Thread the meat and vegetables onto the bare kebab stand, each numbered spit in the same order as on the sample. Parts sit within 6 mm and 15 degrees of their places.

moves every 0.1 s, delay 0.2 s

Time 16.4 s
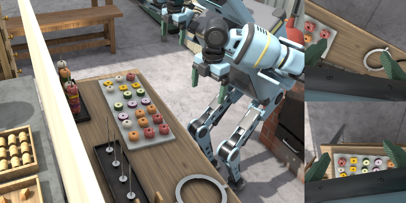C537 R529660578500600501561500421110e488627639 L552656465500600500561500421110e625624458

hold
B499500496
B498501484
B495503468
B493504454
B491505442
B490506433
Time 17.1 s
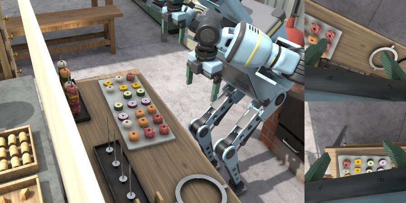C537 R530660586500600501554500416110e495627650 L543656472500600500555500416110e615624458

B489507428
B489506428
B490506431
B491505439
B492505449
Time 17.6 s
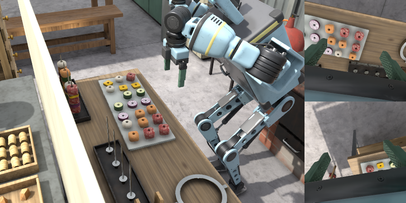C537 R537660610500600500531500405110e520627681 L521656496500600500531499405110e587624464

B494503462
B497502476
hold
hold
hold
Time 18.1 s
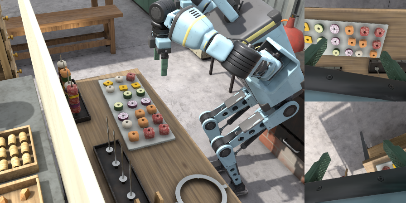C537 R543660620500600500519500402110e535627693 L513656509500600499519499402110e574624469

hold
hold
hold
L500501499500496499500
L500501499500492498500
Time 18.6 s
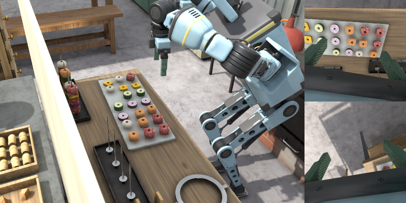C537 R543660620500600501519500402110e534627693 L513656509500600500519500402110e574624469

L499502499501487497500
L498502498502483496460
L498503497502481496460
L498503497502481496460
L498503496502481496460
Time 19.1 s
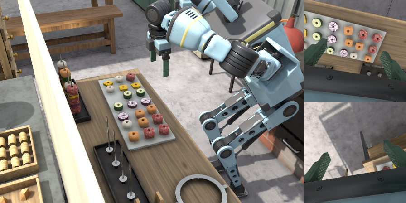C537 R543660620500600501519500402110e534627693 L512657508506600502543500410096e573625470

L498503496503481496469e501499500
L498504495503481496500
L497503495503481497500
L497504494503481497500
L497505494504481497500
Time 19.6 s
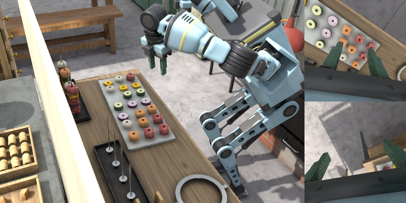C537 R543660620500600501519500402110e534627693 L511658505511599510572499431051e573625470

L497505494504481498500
L497505494504481498500
L498505493504481498500
L497506493504481498500
L497506493504481498500e508502493
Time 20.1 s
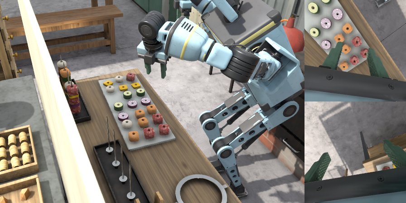C537 R543660620500600501519500402110e534627693 L510661502509597521592500460051e575628466

L497506492505481499500
L497505492505482500500
L497507492505481500500
L496507492504481500500
L496507492504481500500e510513489
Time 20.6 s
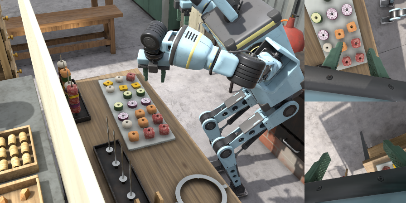C537 R543660620500600501519500402110e534627693 L508664498502595532600500495051e580631462

L497507492505481500500
L497508491505481501500
L496508490504481501500e513516488
L497509491504481501500e512514489
L497509491505481502500
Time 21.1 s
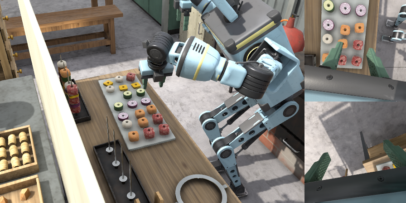C537 R543660620500600500519500402110e534627693 L506669493488592537595500530051e585637456

L497508491504481503500
L497510491504481502500
L497510491504482502500
L497511490503481503500
L498510491503481503500
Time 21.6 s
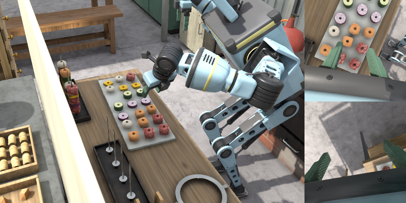C537 R543660620500600501519500402110e534627693 L505674488472588537579499561051e593642451

L498510491503481504500
L497511491503481504500
L498512492503481504500
L498512492503481504500
L498512491502481504500
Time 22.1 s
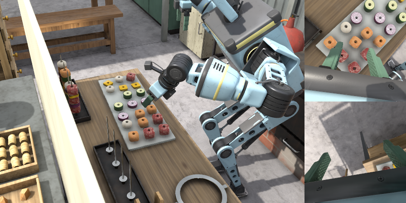C537 R543660620500600501519500402110e534627693 L503680484454584529552500585051e602647447

L498512491502481504500
L498513492501481504500
L499514493501481504500
L499514493501481504500
L499513493501481505500
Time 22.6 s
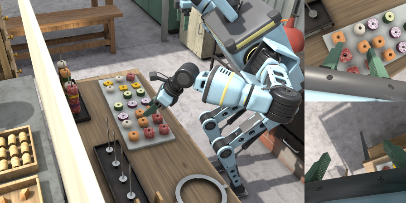C537 R543660620500600501519500402110e534627693 L502687479440579512520500598051e607650445

L499514493500481505500
L499515494500480504500
L499515494500480504500
L500515495499481504500
L500512496499485504500
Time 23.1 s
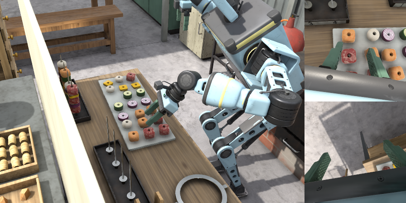C537 R543660620500600501519500402110e534627693 L502694476433574489484500599051e606653445

L500509498499490503500
L500505498500495501500
L500502499500498500500
hold
hold
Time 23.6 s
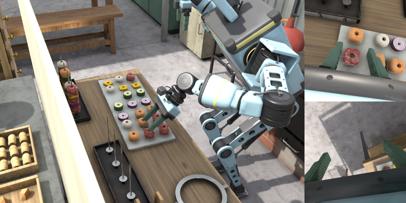C537 R543660620500600501519500402110e534627693 L502698475433571477468500595051e603654446

hold
L501501500500498500500
L502503500500495500500
L502505500
L501506500
L500507500
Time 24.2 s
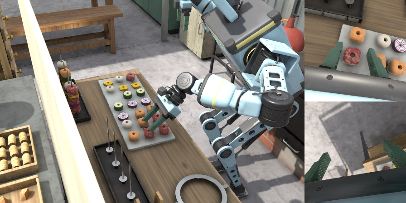C537 R543660620500600501519500402110e534627693 L502699475434571474464500593051e602654446

L500506500
L500506500
L500506500
L500506500
L500506500
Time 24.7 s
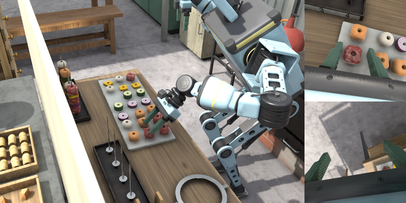C537 R543660620500600501519500402110e534627693 L502703475434571474464500593051e602655446

L500506500
L500506500
L500506500
L500506500
L500505500
